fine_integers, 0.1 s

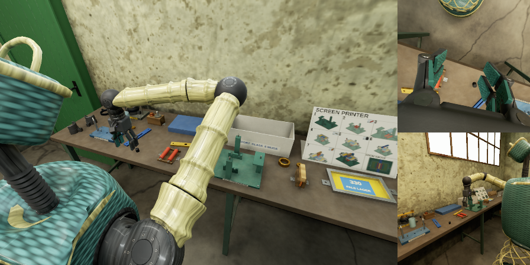R 487 155 218, -1 0 -100, 4 100 0, 73. Base. Camera -82 -400 762, 78 25 -57, 28 -96 -4
48674,15511,21794,-685,-31349,-28,7286,0,0,0

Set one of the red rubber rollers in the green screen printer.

52315,12636,19379,-821,-31344,-32,6580,2,0,-1
